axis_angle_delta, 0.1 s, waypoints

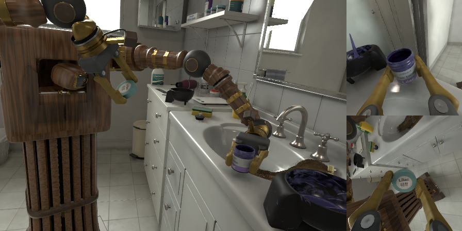R 409 93 190, -18 65 -74, 46 -61 -65, 53. L 619 315 41, 42 -90 -14, -91 -42 0, 42. Camera 922 -125 285, -78 56 -27, 56 82 9

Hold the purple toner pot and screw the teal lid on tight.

right position: 0.0 1.0 -0.2; rotation: -0.84 -0.41 0.34 9.0; gripper: 4.4
left position: -2.1 -1.9 4.2; rotation: -0.72 -0.03 0.69 0.8; gripper: 3.5
